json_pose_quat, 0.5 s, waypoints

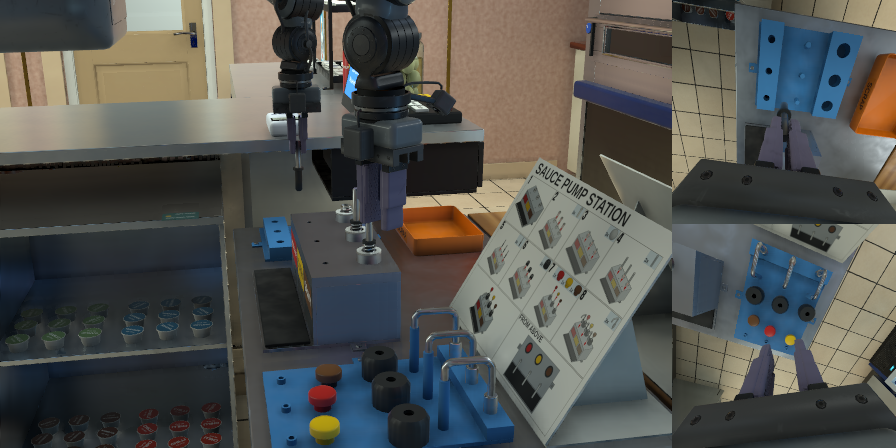R 415 -384 274, 0 0 -100, 49 -87 0, 29. L 388 285 219, 0 1 -100, 100 -6 0, 11. Base. Camera 217 -1286 561, 15 94 -31, 99 -16 -2
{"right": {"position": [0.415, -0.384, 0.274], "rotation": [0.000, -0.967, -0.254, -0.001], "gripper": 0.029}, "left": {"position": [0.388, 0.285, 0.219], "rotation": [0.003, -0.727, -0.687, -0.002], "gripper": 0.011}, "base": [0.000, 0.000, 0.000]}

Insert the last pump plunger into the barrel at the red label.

{"right": {"position": [0.415, -0.384, 0.273]}, "left": {"position": [0.450, 0.119, 0.279], "rotation": [0.000, -0.857, -0.516, 0.000], "gripper": 0.007}}
